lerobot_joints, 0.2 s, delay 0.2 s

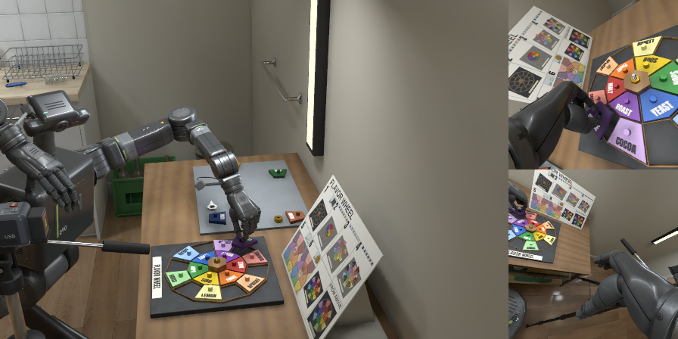R joints 164 64 -80 115 119 -115 58, 267 -274 394, -1 1 -100, 100 0 -1, 96, tips 15 -12 123, 21 106 124, 4 106 125, -13 107 122, -28 104 102. L joints 117 48 -109 99 91 -46 16, 569 169 73, 0 0 -100, -80 59 0, 2, tips 16 -34 124, 16 -58 125, 7 -45 66, -10 -42 59, -21 -41 53. Torso joints 186. Base. Camera 1021 -1233 997, -25 87 -43, 96 28 -1
{"right_j1.pos": 164.4, "right_j2.pos": 64.1, "right_j3.pos": -80.4, "right_j4.pos": 114.6, "right_j5.pos": 118.6, "right_j6.pos": -115.3, "right_j7.pos": 58.4, "right_grip.pos": 100, "right_thumb_x.pos": 15.0, "right_thumb_y.pos": -12.0, "right_thumb_z.pos": 123.1, "right_index_x.pos": 21.1, "right_index_y.pos": 105.7, "right_index_z.pos": 124.2, "right_middle_x.pos": 4.0, "right_middle_y.pos": 106.3, "right_middle_z.pos": 125.3, "right_ring_x.pos": -12.5, "right_ring_y.pos": 106.7, "right_ring_z.pos": 121.6, "right_little_x.pos": -28.2, "right_little_y.pos": 104.4, "right_little_z.pos": 102.2, "left_j1.pos": 117.3, "left_j2.pos": 48.2, "left_j3.pos": -109.4, "left_j4.pos": 99.2, "left_j5.pos": 91.3, "left_j6.pos": -46.5, "left_j7.pos": 16.2, "left_grip.pos": 2, "left_thumb_x.pos": 15.9, "left_thumb_y.pos": -34.0, "left_thumb_z.pos": 124.3, "left_index_x.pos": 16.0, "left_index_y.pos": -58.1, "left_index_z.pos": 125.2, "left_middle_x.pos": 6.6, "left_middle_y.pos": -44.6, "left_middle_z.pos": 65.9, "left_ring_x.pos": -10.3, "left_ring_y.pos": -41.5, "left_ring_z.pos": 58.7, "left_little_x.pos": -21.4, "left_little_y.pos": -41.0, "left_little_z.pos": 53.1, "t1.pos": 185.9, "forward.pos": 0.0, "left.pos": 0.0, "turn_left.pos": 0.0}

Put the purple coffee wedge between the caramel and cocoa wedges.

{"right_j1.pos": 164.4, "right_j2.pos": 64.1, "right_j3.pos": -80.4, "right_j4.pos": 114.6, "right_j5.pos": 118.6, "right_j6.pos": -115.3, "right_j7.pos": 58.4, "right_grip.pos": 100, "right_thumb_x.pos": 14.9, "right_thumb_y.pos": -12.0, "right_thumb_z.pos": 123.1, "right_index_x.pos": 21.1, "right_index_y.pos": 105.6, "right_index_z.pos": 124.3, "right_middle_x.pos": 3.9, "right_middle_y.pos": 106.3, "right_middle_z.pos": 125.3, "right_ring_x.pos": -12.6, "right_ring_y.pos": 106.7, "right_ring_z.pos": 121.6, "right_little_x.pos": -28.2, "right_little_y.pos": 104.3, "right_little_z.pos": 102.2, "left_j1.pos": 116.1, "left_j2.pos": 46.9, "left_j3.pos": -111.0, "left_j4.pos": 100.6, "left_j5.pos": 86.0, "left_j6.pos": -46.2, "left_j7.pos": 15.0, "left_grip.pos": 0, "left_thumb_x.pos": 16.9, "left_thumb_y.pos": -38.6, "left_thumb_z.pos": 123.1, "left_index_x.pos": 16.7, "left_index_y.pos": -53.4, "left_index_z.pos": 123.7, "left_middle_x.pos": 6.6, "left_middle_y.pos": -44.6, "left_middle_z.pos": 66.1, "left_ring_x.pos": -10.4, "left_ring_y.pos": -41.9, "left_ring_z.pos": 58.2, "left_little_x.pos": -21.0, "left_little_y.pos": -41.0, "left_little_z.pos": 53.2, "t1.pos": 185.9, "forward.pos": 0.0, "left.pos": 0.0, "turn_left.pos": 0.0}
